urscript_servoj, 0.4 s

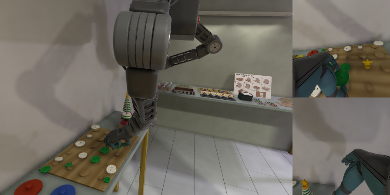R joints -65 22 20 129 93 -20 -32, 259 -304 266, 31 52 -79, 95 -20 24, 96, tips 15 -12 123, 21 106 124, 4 106 125, -13 107 122. L joints -12 56 -74 104 -52 -53 148, 179 245 49, 14 -31 -94, -91 -42 0, 28, tips 16 -18 110, 15 -77 111, 6 -44 64, -10 -41 57. Torso joints 768. Base. Camera -83 799 479, 24 -92 -30, -96 -27 7
servoj([-1.1356, 0.3796, 0.3494, 2.2575, 1.6187, -0.3516, -0.5628]) # right
rq_move(0) # right
set_thumb([0.015, -0.012, 0.123]) # right
set_index([0.021, 0.106, 0.124]) # right
set_middle([0.004, 0.106, 0.125]) # right
set_ring([-0.013, 0.107, 0.122]) # right
servoj([-0.2066, 0.9854, -1.2863, 1.8065, -0.9046, -0.9238, 2.5774]) # left
rq_move(181) # left
set_thumb([0.016, -0.018, 0.110]) # left
set_index([0.015, -0.077, 0.111]) # left
set_middle([0.006, -0.044, 0.064]) # left
set_ring([-0.010, -0.041, 0.057]) # left
set_torso([0.768])
set_base([0.000, 0.000, 0.0000])

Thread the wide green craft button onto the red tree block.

servoj([-1.1370, 0.3804, 0.3507, 2.2588, 1.6176, -0.3516, -0.5605]) # right
servoj([-0.2510, 0.9261, -1.2383, 2.0740, -0.7646, -1.2194, 2.4136]) # left
rq_move(220) # left
set_thumb([0.016, -0.026, 0.109]) # left
set_index([0.017, -0.069, 0.109]) # left
set_middle([0.006, -0.045, 0.063]) # left
set_ring([-0.011, -0.043, 0.056]) # left
set_base([0.000, 0.000, 0.0001])
